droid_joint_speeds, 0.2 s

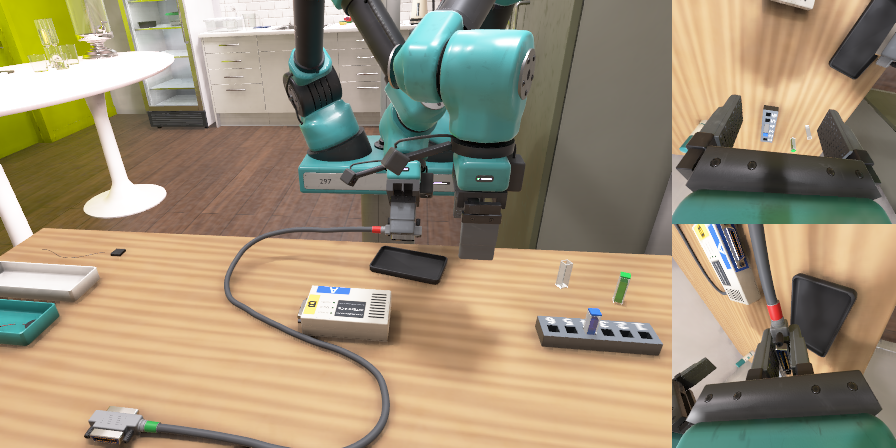R joints -30 49 104 84 -35 22, 598 54 73, 66 -1 -75, -75 3 -66, 16. L joints -14 49 75 -22 62 -65, 738 143 156, 0 -1 -100, -100 1 0, 94. Camera 1245 64 434, -86 -16 -48, -16 99 -5

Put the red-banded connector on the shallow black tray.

[0.00, 0.09, -0.19, 0.66, -0.03, -0.54, 1.00, 0.00, 0.00, 0.00, 0.00, 0.00, 0.00, 0.00]
